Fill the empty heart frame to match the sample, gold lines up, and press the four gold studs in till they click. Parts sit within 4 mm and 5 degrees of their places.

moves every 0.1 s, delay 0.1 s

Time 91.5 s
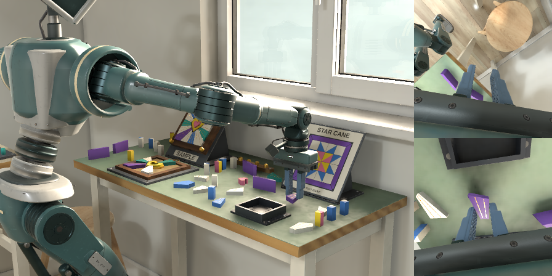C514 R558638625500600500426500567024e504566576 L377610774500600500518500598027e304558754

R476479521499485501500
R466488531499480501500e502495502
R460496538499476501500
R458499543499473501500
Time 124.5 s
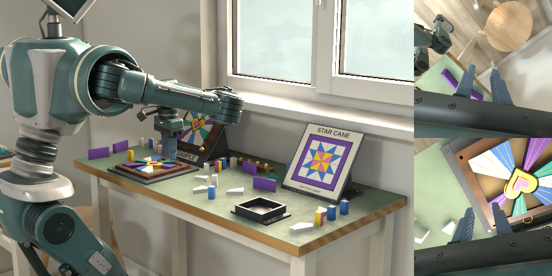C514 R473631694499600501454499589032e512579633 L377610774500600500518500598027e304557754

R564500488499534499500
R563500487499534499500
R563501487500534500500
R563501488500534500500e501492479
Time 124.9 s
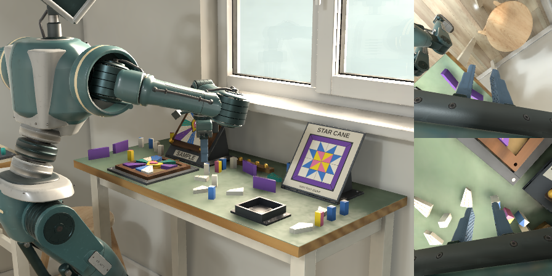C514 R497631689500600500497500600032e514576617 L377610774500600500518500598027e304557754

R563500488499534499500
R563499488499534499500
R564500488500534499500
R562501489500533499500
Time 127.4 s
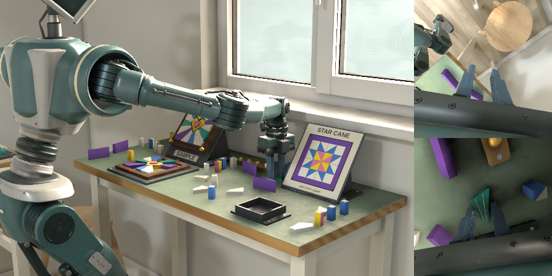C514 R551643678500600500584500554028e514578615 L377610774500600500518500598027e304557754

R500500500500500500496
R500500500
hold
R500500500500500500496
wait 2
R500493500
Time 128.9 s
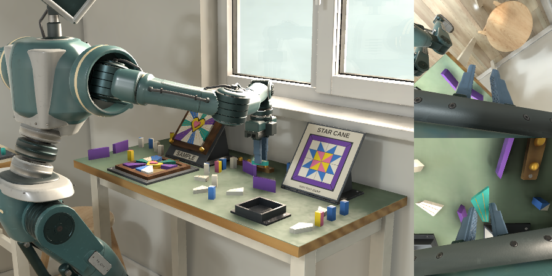C514 R537629674500600500552500586023e514572604 L377610774500600500518500598027e304557754

R445500500500453502500e499497492
R445500506499453502500e501498503
R446500512499454502500
R447501516500454502500
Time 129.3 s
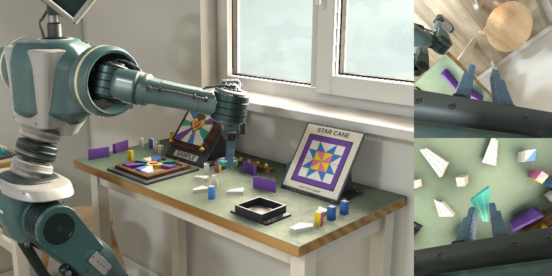C514 R513629675499600499485501599023e513572600 L377610774500600500518500598027e304557754

R448501519500453501500
R450500521499453501500
R451499523499454501500
R451500523499454501500e500503543
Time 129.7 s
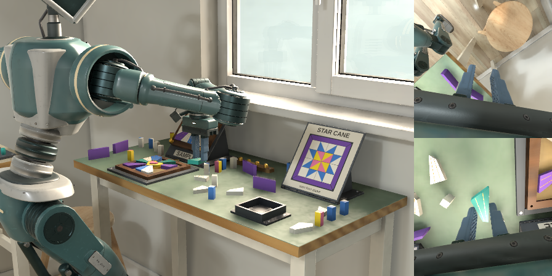C514 R491629683499600497424501565023e514574611 L377610774500600500518500598027e304557754

R451500522500455501500e497501545
R451500520500455501500
R452502518499457500500
R460507513499464500500
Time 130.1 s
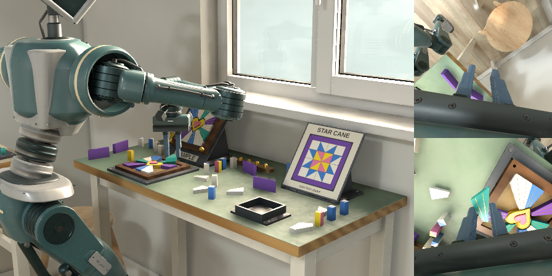C514 R470629693501600496400501502023e513576631 L377610774500600500518500598027e304558754

R471513508500474500500
R484516504500485501500
R493514502500494501500
R498508501
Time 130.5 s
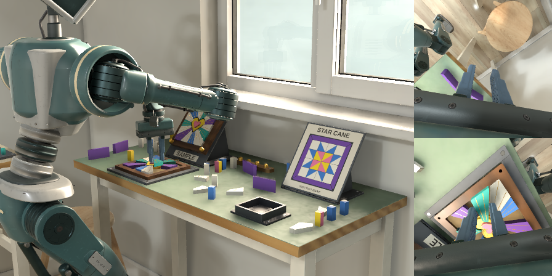C514 R459635696502600496405501469023e509578644 L377610774500600500518500598027e304558754

hold
hold
R500502500
R500504501
R500505501
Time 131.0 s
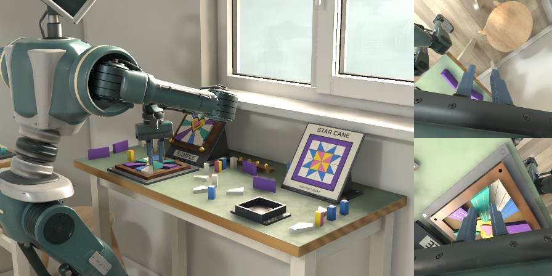C514 R459636696502600496405501469023e508580644 L377610774500600500518500598027e304558754

R500506501
R500505501
R499503501499499500500
R499501502
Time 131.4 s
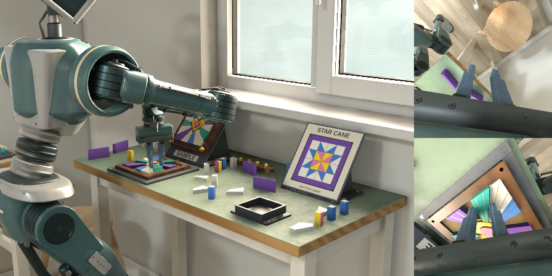C514 R459639697502600496405501469023e508581644 L377610774500600500518500598027e304558754

R499500502500500500500
R499500501503500501500
R499500500506500502500
R500500500505500502500
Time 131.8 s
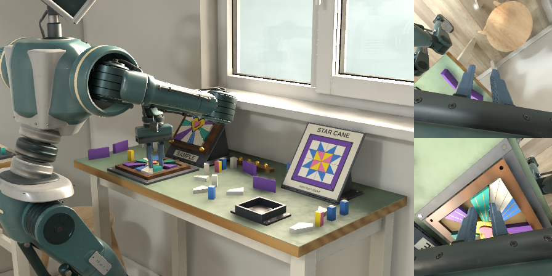C514 R458639697502600497405501468023e508581644 L377610774500600500518500598027e304558754

R500500500503500501500
hold
hold
hold
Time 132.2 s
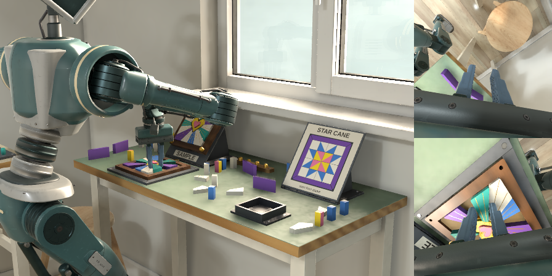C514 R458639697500600502405501468023e509582641 L377610774500600500518500598027e304558754

R501501500500500500510
R501501500500500500505
hold
hold
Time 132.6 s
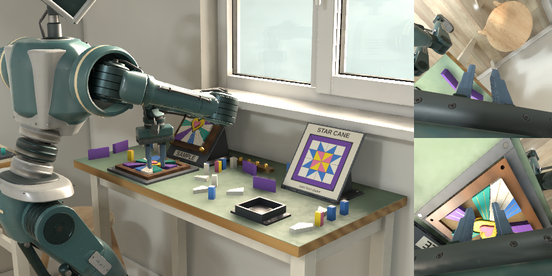C514 R459639697500600502405501468032e509581641 L377610774500600500518500598027e304557754

hold
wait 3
R501495500
R504489498500497500500
R513484494500490500500
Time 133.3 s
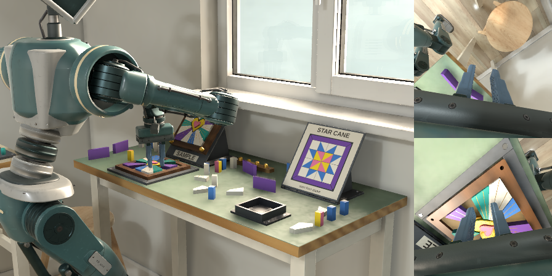C514 R459637697500600502405501468028e509581641 L377610774500600500518500598027e304558754

R523483490500483500500
R536487485499475500500
R545493481498468500500
R549498479499465500500
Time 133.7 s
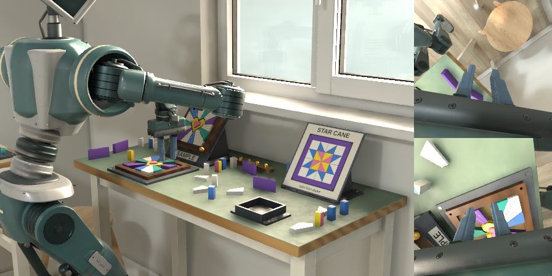C514 R471631692500600501419501441028e513575632 L377610774500600500518500598027e304558754

R548500479499465500500
R541503482499470500500
R531506486499477499500
R519508492499485499500
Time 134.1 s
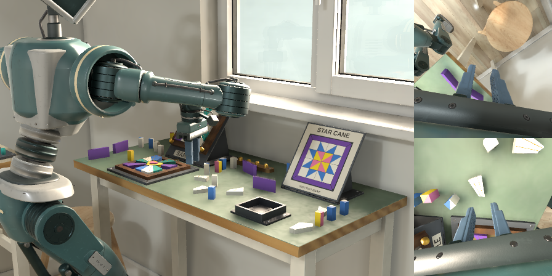C514 R490632683499600500455500411028e515570614 L377610774500600500518500598027e304558754

R509508497500493500500
R503506499500498500500
hold
hold
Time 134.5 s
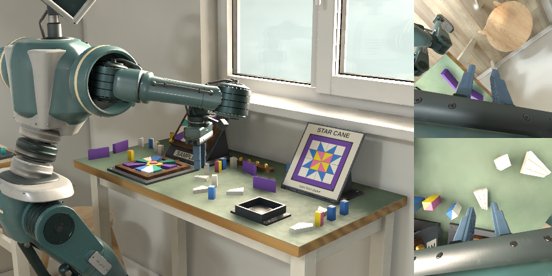C514 R493635682500600500464500407028e515570611 L377610774500600500518500598027e304558754

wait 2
R500504500
R500510500500501500500
R500515500
R500517500
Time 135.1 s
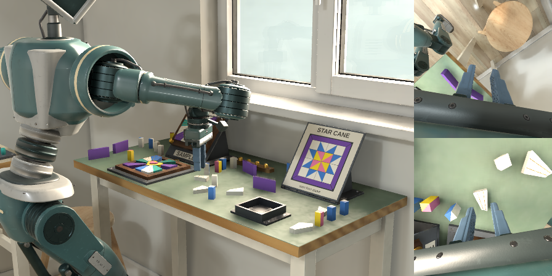C514 R493636682500600500464500407028e515571611 L377610774500600500518500598027e304558754

R499514500
R500509500
R500505500
hold
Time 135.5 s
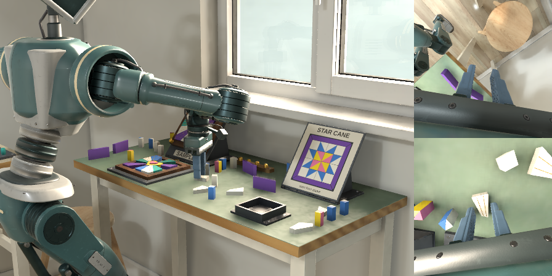C514 R493643682500600500463500407028e514574611 L377610774500600500518500598027e304558754

hold
R500500500500500500496
hold
R500500500500500500496
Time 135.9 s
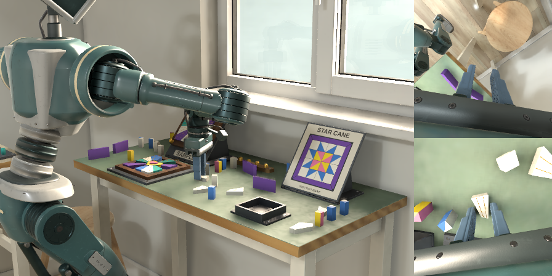C514 R493643682500600500463500407024e514574612 L377610774500600500518500598027e304558754

hold
R500500500500500500496
hold
R500500500500500500496
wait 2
R500492500
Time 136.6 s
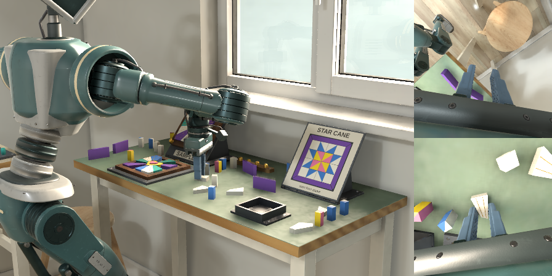C514 R493643682500600500463500407020e514574612 L377610774500600500518500598027e304558754

R500484500
R497476502500502500500
R491472505500504499500e503486507
R477475513499509498500
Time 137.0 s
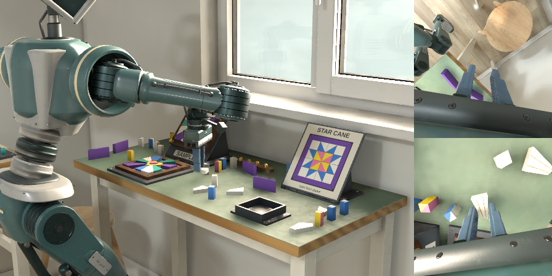C514 R492635682500600500461500408020e515572611 L377610774500600500518500598027e304558754

R464483521498515498500
R454492527498520498500
R449498529499523498500
R454507525499520498500
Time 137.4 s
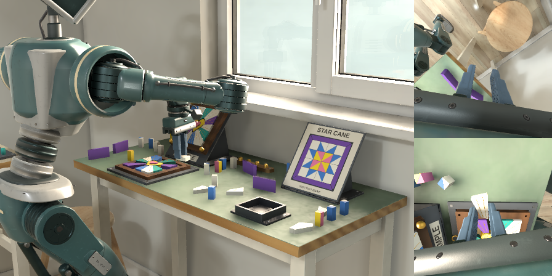C514 R479629690502600497444499417020e515570627 L377610774500600500518500598027e304558754

R464513520499516498500
R480516512499510499500
R491515505500504500500
R498509501
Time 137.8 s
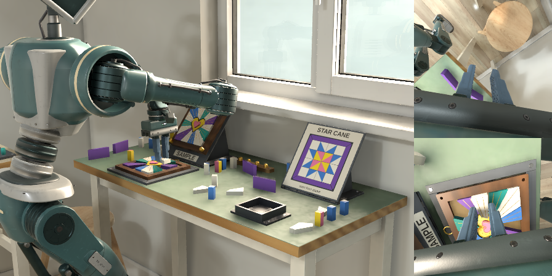C514 R463635699504600494425499433020e509575645 L377610774500600500518500598027e304558754

hold
hold
R500502500
R500504500
R499506500
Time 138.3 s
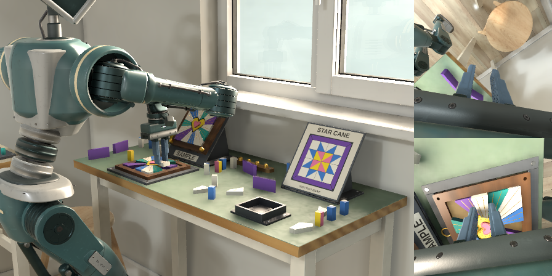C514 R463636699504600495425499434020e509577645 L377610774500600500518500598027e304558754

R499506500499500500500
R499505501
R499502502
R498501502
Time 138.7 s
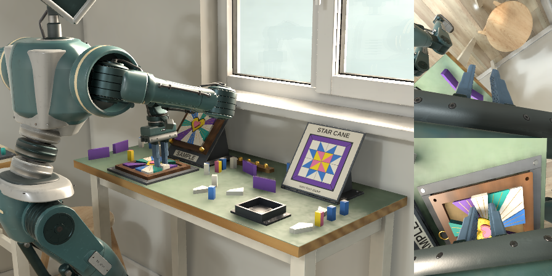C514 R462639700504600494425499434020e508578646 L377610774500600500518500598027e304558754

R498500502
R499501501502500502500
R500501500504500504500
R500501500505500504500
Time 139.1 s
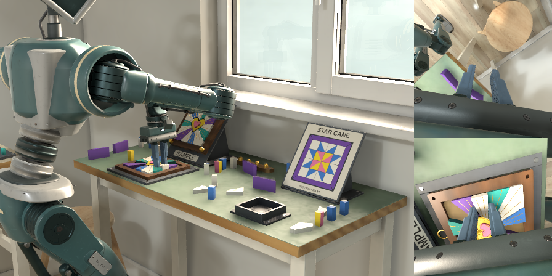C514 R462639700503600495425499433020e508578646 L377610774500600500518500598027e304558754

R500501500503500503500
hold
hold
R500500500500500500510
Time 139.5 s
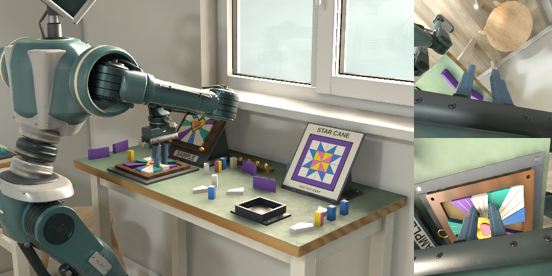C514 R462639700499600499425499433020e509579642 L377610774500600500518500598027e304558754

R500500500501500500505
hold
hold
hold
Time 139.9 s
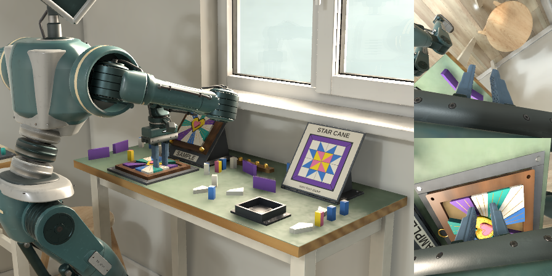C514 R462639700499600500425499433025e509579642 L377610774500600500518500598027e304558754

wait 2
R502494499
R506487495499498500500
R515482487499492500500
R525482477500487500510
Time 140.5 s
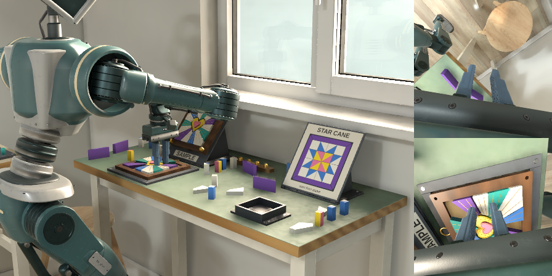C514 R463636699499600500426499433025e510578641 L377610774500600500518500598027e304558754

R536488467500482500500
R544496460500478500500
R547500457499476500500
R547500456499476500500
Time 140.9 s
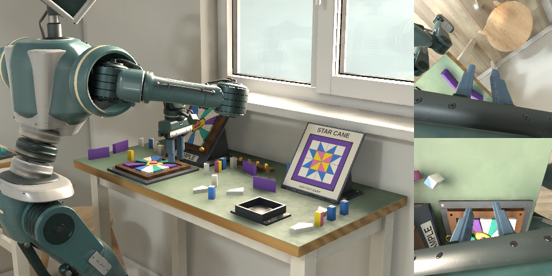C514 R477631686499600500446500416035e515572621 L377610774500600500518500598027e304558754

R548500457500476500500
R548500457500475500500e489484441
R548500457499475500500
R546500459499476500500
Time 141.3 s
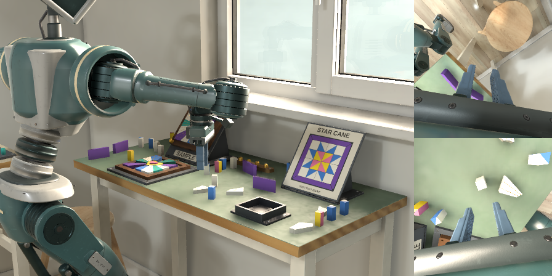C514 R498631667499600500479500402035e512566594 L377610774500600500518500598027e304558754

R540503463500479500500
R532506470500483500500
R521508481500489499500
R510508491500495499500
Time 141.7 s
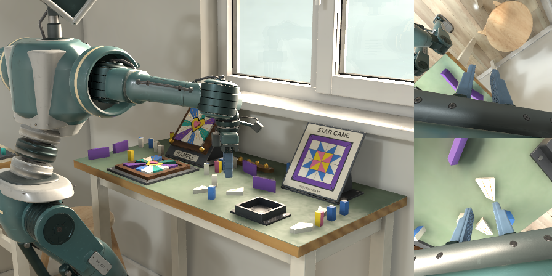C514 R515632651499600500510500401035e505563578 L377610774500600500518500598027e304558754

R503506497499498500500
hold
hold
hold
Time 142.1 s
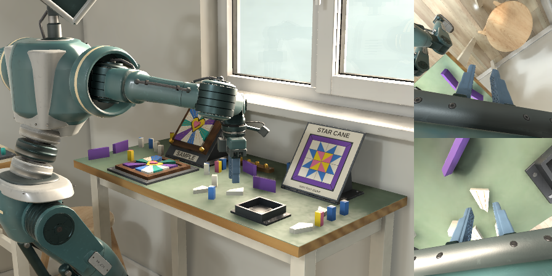C514 R518635648500600500515500401035e505563577 L377610774500600500518500598027e304558754

hold
hold
R500500501
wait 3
R499505500
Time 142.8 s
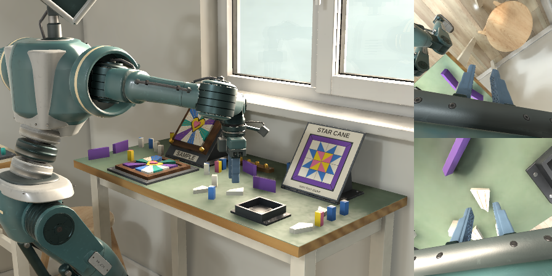C514 R518635648500600500515500401035e505563577 L377610774500600500518500598027e304558754

R499510499500501500500
R500515499
R500517499
R500514500
